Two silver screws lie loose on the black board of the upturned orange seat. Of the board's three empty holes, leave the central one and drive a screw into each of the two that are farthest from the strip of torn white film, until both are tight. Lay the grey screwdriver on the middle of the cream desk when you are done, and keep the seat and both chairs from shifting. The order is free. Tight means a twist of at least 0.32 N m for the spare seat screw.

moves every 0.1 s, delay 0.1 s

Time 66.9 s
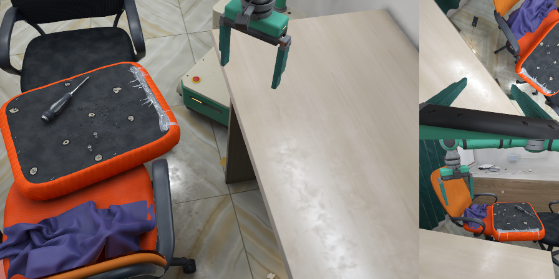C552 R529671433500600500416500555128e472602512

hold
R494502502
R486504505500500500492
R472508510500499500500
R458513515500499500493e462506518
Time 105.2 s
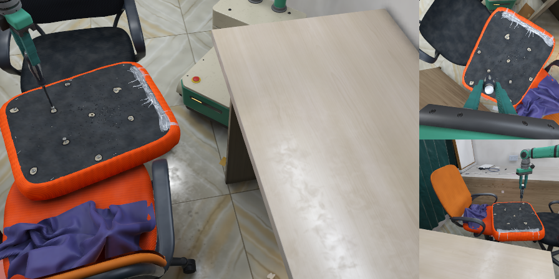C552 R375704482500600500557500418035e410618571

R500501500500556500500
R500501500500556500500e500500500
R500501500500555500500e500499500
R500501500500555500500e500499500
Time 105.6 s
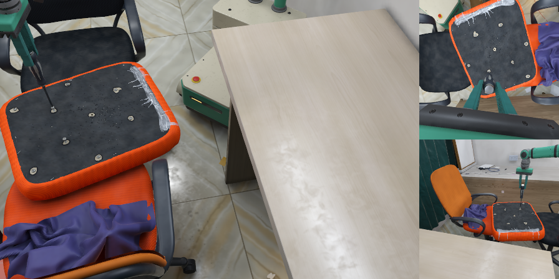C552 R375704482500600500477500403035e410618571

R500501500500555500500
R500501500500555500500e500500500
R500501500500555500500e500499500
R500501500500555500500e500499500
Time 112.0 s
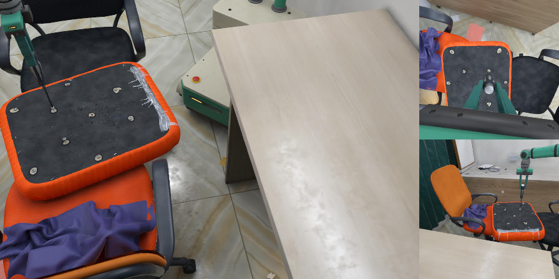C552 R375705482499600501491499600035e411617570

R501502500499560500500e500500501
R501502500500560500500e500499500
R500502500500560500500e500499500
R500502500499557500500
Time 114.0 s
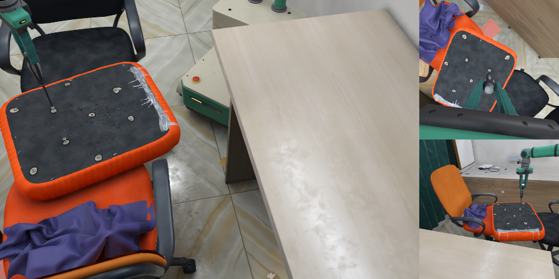C552 R375703482500600500422500563035e410618571

R500499499500440500500e500500499
R500499500500441500500e500501500
R501499500500441501500
R500500500500441500500e500500500
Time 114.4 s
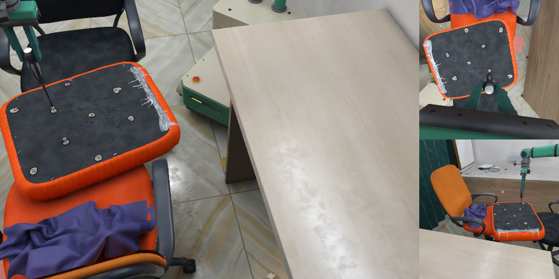C552 R375703482500600500402500479035e410618571

R500500500500441500500e500499499
R500499499500441500500e500500499
R500499499500441500500e500501500
R500500500500441500500
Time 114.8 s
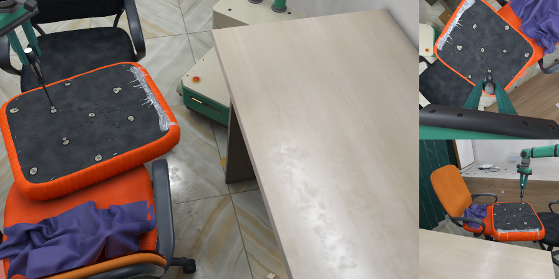C552 R375703482500600500455500411035e410618571

R500500500500440500500e499500501
R500500500500443500500e499499501
R500502500500463500500e500501501
R500506500500489500500e500503501
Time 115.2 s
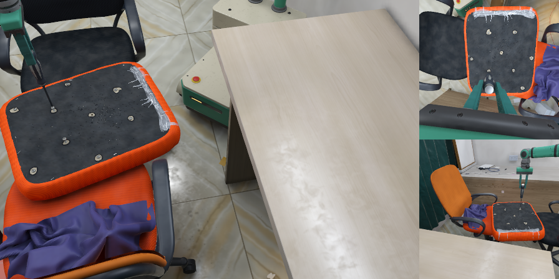C552 R375703482500600500540500408035e410618571

R500505500500520500500e500502500
R500502500500545500500e500501500
R500502500500557500500e500501500
R500502500500560500500
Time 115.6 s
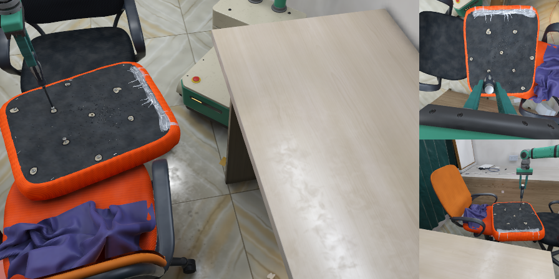C552 R375705482500600500520500402035e410619571

R500502500500560500500e500500500
R500502500500560500500e500499500
R500502500500560500500
R501502500500561500500e500500500
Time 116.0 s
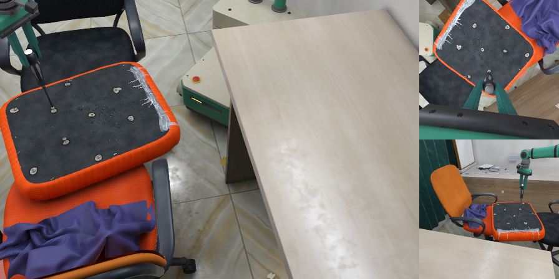C552 R375705482500600500429500430035e410619571

R501502500500561500500e500499500
R500502500500560500500
R500502500500560500500e500501500
R500502501500560500500e500499500
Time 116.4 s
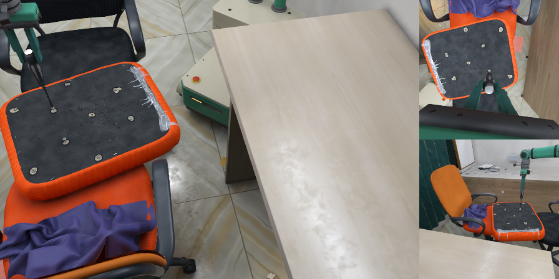C552 R375705482500600500400500501035e410619570

R501502500500560500500e500499501
R501502500500560500500
R501502500500560500500e500500500
R500502500499561499500e500499501
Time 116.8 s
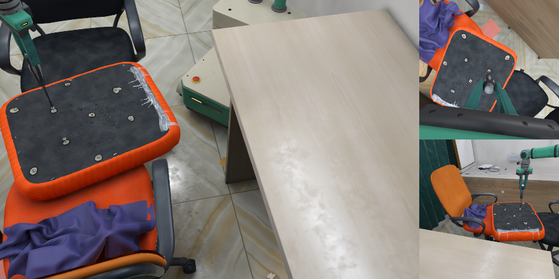C552 R375705482499600500446499584035e410618570

R500502500499560499500e500500501
R501502500500558500500e500501501
R501502500500558500500e500501501
R501502500499559500500e500500501
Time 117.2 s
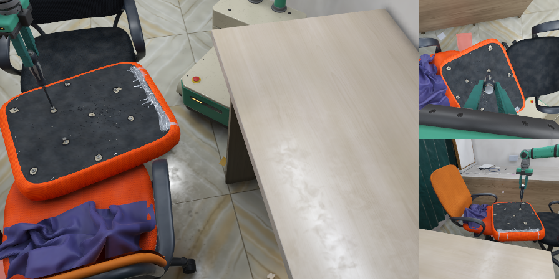C552 R375705482500600500530500595035e410618570

R501502500499560500500e500500501
R500502500500559500500
R500502500500541500500
R500502500500517500500
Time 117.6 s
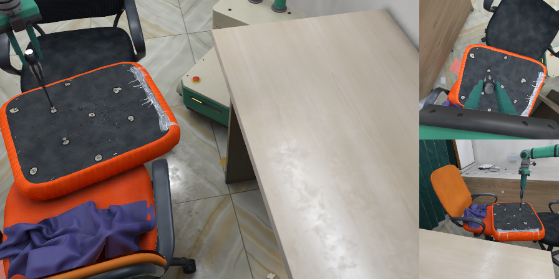C552 R375705482500600500591500540035e411618570

hold
hold
R501498500500476500500e499496501
R500495500500451500500e499495502
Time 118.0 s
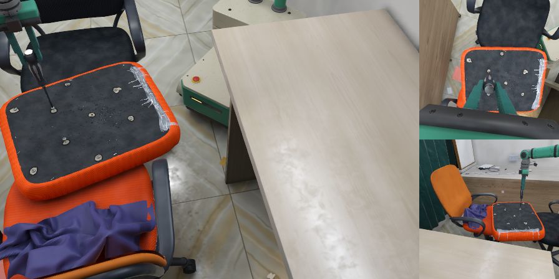C552 R375705482500600500594500534035e411618570

R500495500500442500500e499497501
R500497500500441500500e500500501
R500499500500442500500e500501500
R499499501500443500500e500501500
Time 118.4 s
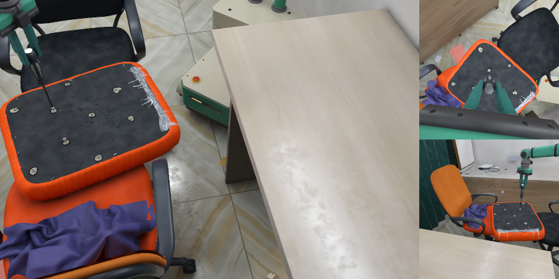C552 R375703482500600500531500595035e410617571

R500499500500443500500e500500499
R500499500500442500500e500500499
R500500500500441500500e501501499
R500500500500440500500e500501499
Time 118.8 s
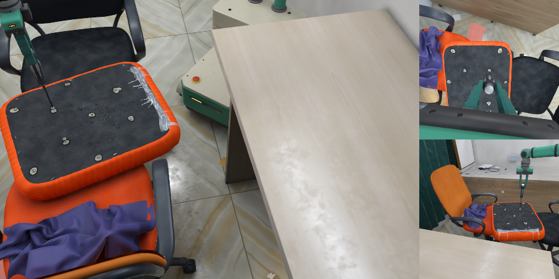C552 R375703482500600500457500590035e410617571

R500499499500440501500e500501499
R500499499500441501500
R500500500500441500500e500500500
R500500500500441500500e500499500
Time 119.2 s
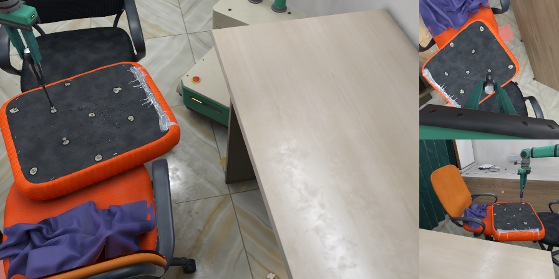C552 R375703482500600500403500523035e410618571

R500499500500441500500e500499500
R500499500500441500500
R500499500500441500500e500500500
R500500500500441500500e500499500
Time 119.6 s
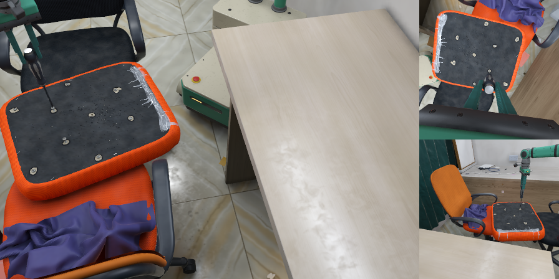C552 R375703482500600500428500430035e410618571

R500500500500440501500
R500500500500440500500e500501501
R500499500500441500500e500499500
R500499500500444500500
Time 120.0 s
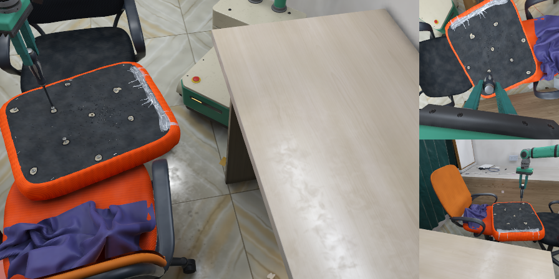C552 R375704482500600500509500400035e410618571

R500503500500463500500
R500506500500489500500
R500505499500520500500e500500499
R500502500500545500500e500498500
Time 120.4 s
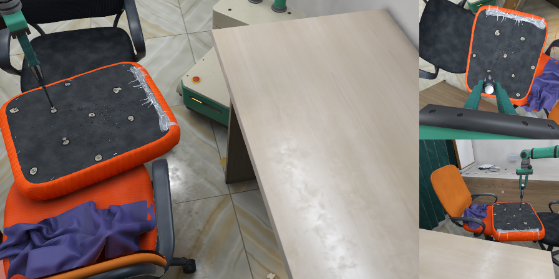C552 R375705482500600500550500413035e410620571

R500502500500557500500e500500501
R500502500500560500500e500501501
R500502500500560500500e500501500
R500502500500560500500e500501500
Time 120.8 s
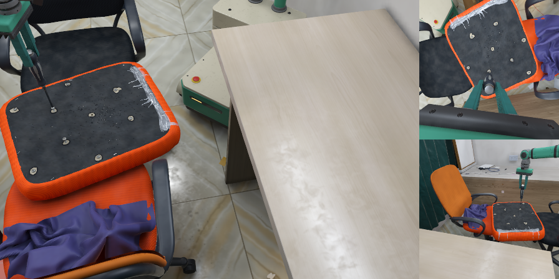C552 R375705482500600500476500403035e410619571

R500502500500560500500
R500502500500560500500e500500500
R501502500500561500500e500499500
R500502500500561500500
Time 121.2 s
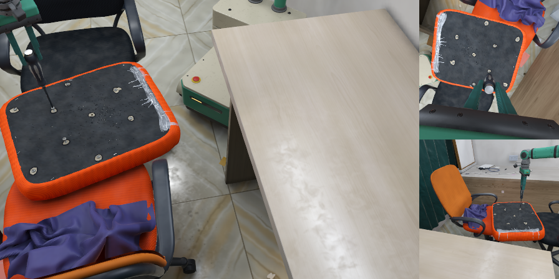C552 R375705482500600500405500467035e410619571

R500502500500560500500e500500500
R500502501500560500500e500499500
R501502500500560500500
R501502500500560500500e500500500
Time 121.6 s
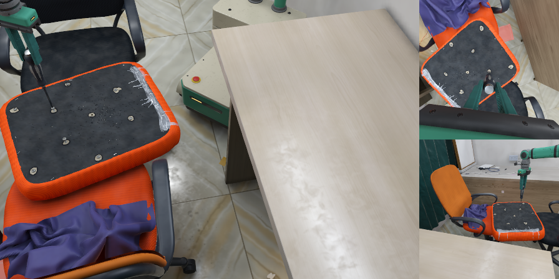C552 R375705482500600500415500553035e410619571

R500502500500560500500e500499500
R500502500500560499500
R501502500500560500500e500501501
R501502500500559500500e499499501
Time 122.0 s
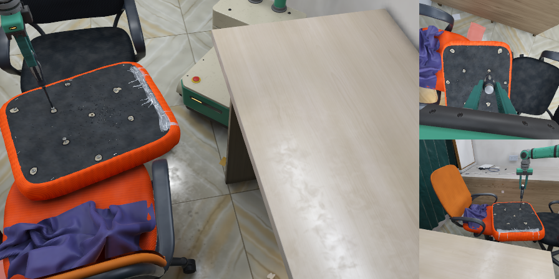C552 R375705482500600500477500597035e411619570

R501502500499558500500e500499501
R501502500499559500500e500500501
R501502500500560500500e500500501
R500502500499559500500
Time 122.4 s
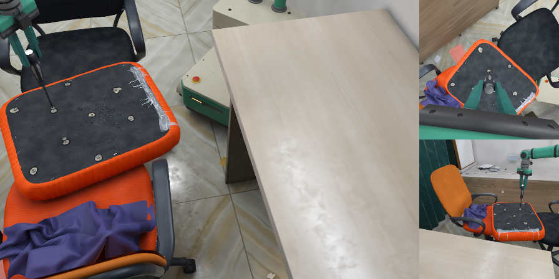C552 R375705482500600500568500573035e410618570

R500502500499540500500
R500502500500517500500
hold
hold
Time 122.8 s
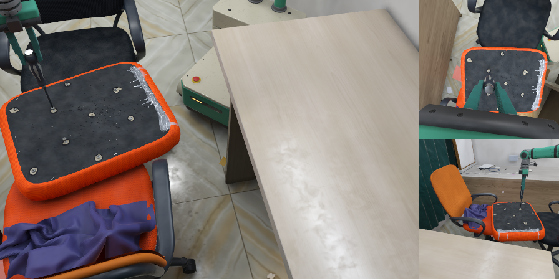C552 R375705482500600500594500534035e410619570

R500498500500476500500e499497501
R500495500500451500500e499495501
R500495500500442500500e499497501
R500498501500441500500
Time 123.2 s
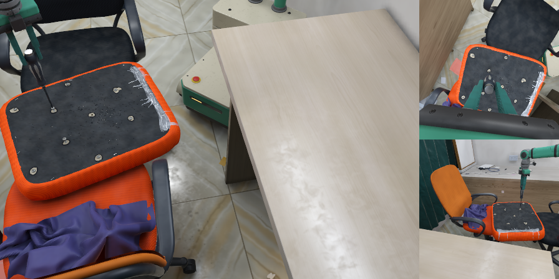C552 R375704482500600500576500565035e410618571

R500499500500442500500e500500500
R500499500500443500500e501499498
R500499499501442500500e501500498
R500499500501442500500e501501499
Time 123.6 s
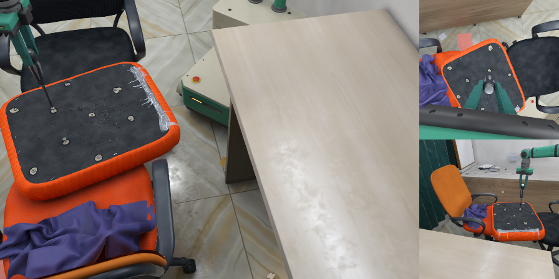C552 R375704482500600500488500599035e410618571

R500499500500441500500
R500500500500441500500e500500501
R500500500500441500500e500498499
R500499499500441500500e500499499
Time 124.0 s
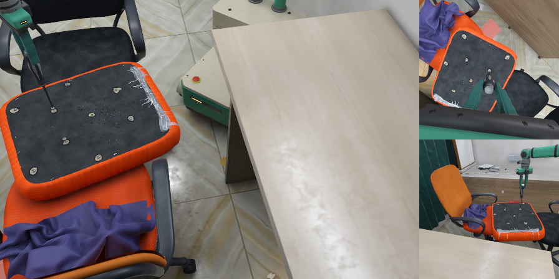C552 R375704482500600500416500554035e410618571

R499499500500441500500
R500500500500440500500e500500500
R500500500500440500500e500499500
R500499500500441501500
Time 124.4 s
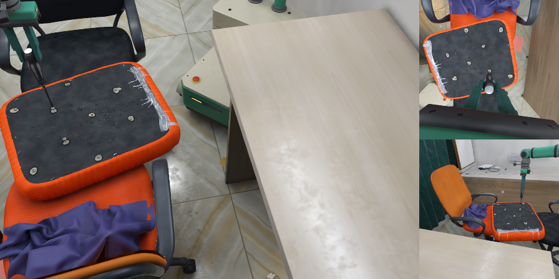C552 R375704482500600500405500468035e410618571

R500499500500441501500e500500501
R500500500500441500500e500499500
R500500500500441500500e500500499
R500500500500441500500e500501500
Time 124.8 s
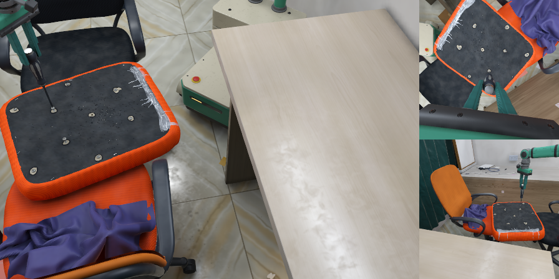C552 R375704482500600500465500406035e410619571

R500499500500441500500
R500499500500443500500e500500500
R500503500500463500500
R500505500500489500500
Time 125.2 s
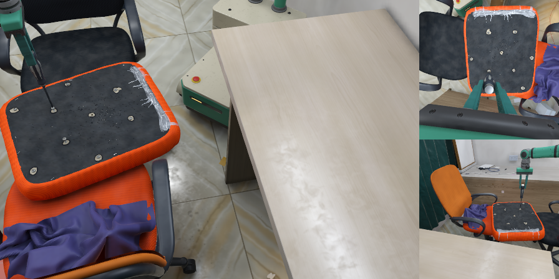C552 R375704482500600500546500411035e410619571

R500505500500520500500
R500502500500545500500e500500500
R500502500500557500500e500499500
R500502500500560500500
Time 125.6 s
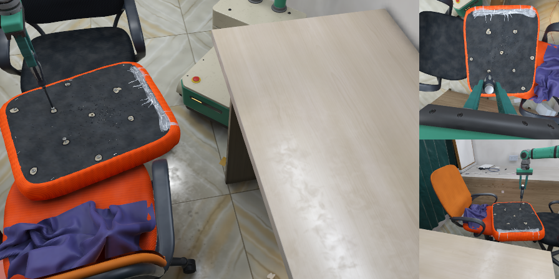C552 R375705482500600500509500400035e410619571

R500502500500560500500e500501500
R500502500500560500500e500499500
R500502500500560500500e500499500
R500502500500560500500
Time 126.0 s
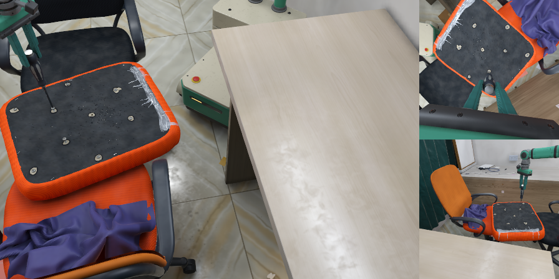C552 R375705482500600500437500422035e410619571

R500502500500561500500e500501500
R501502500500561500500
R501502500500560500500e500500500
R500502500500560500500e500499500
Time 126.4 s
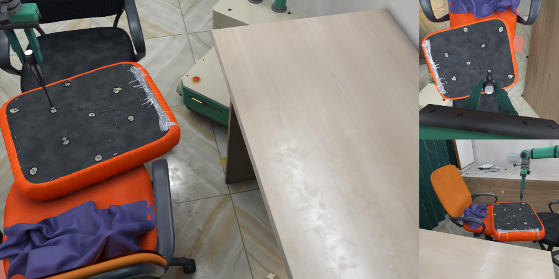C552 R375705482500600500401500512035e410619571

R500502500500560500500
R500502500500560500500e500501500
R501502500500560500500e500500501
R500502501500560500500e500500501
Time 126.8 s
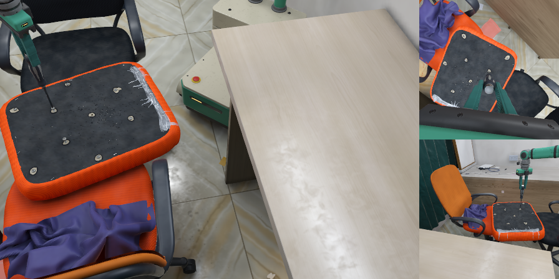C552 R375705482500600500447500585035e410619570

R501502500500559500500e500500501
R500502500499559499500
R500502500500559500500e500500500
R500502500500559500500e500499500
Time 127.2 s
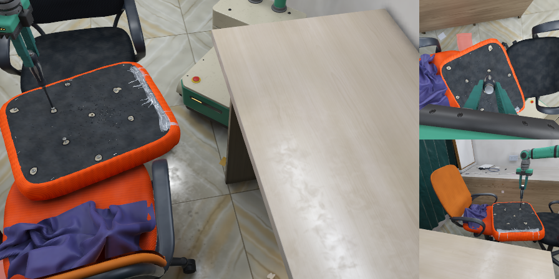C552 R375705482500600500520500598035e410619571

R501502500500560500500
R501502500500559500500e500500501
R501502500500540500500
R500502500500517500500
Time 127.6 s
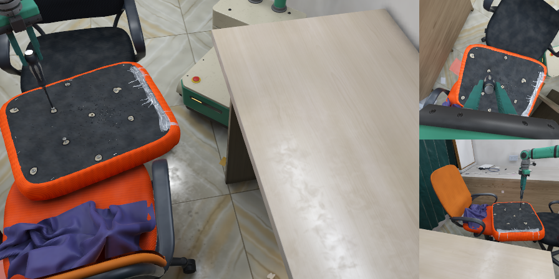C552 R375705482500600500588500547035e410619570

hold
hold
R501498500500476500500
R501495500500451500500e499497502
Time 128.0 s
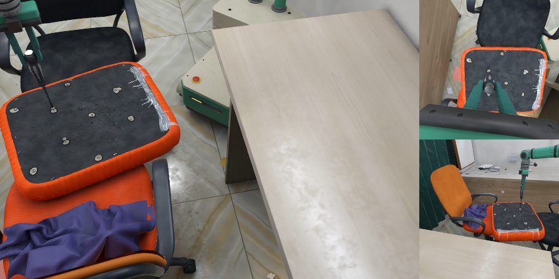C552 R375705482500600500594500534035e411619570

R500495500500442500500e499496501
R499497500500441500500e500499500
R500499500500442499500e500501500
R500499500500443500500e500500499
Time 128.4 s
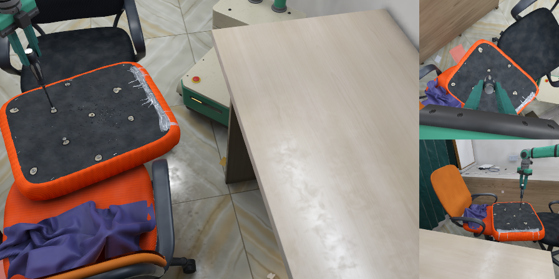C552 R375704482500600500541500591035e410618571

R500500500500442500500e500500499
R500500500500441500500e500500499
R500499500500441500500e500501500
R500499500500441500500e500501500
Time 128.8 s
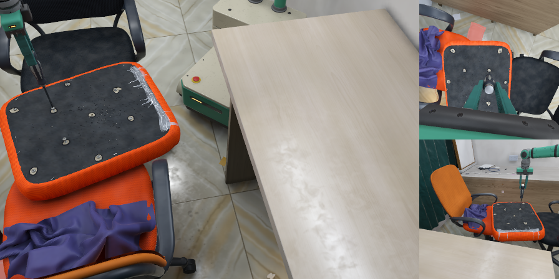C552 R375704482500600500456500590035e410618571

R500500500500441500500
R500500500500441501500e500500500
R500499500500441501500e500498500
R499499500500441500500e500499499
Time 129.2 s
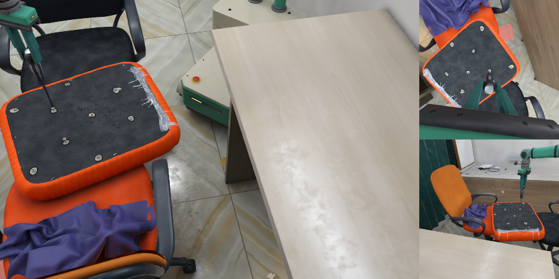C552 R375704482500600500403500523035e410619571

R500500499500441500500e500500499
R500500499500441500500
R500499500500440501500e500500501
R500499500500440500500e499499501
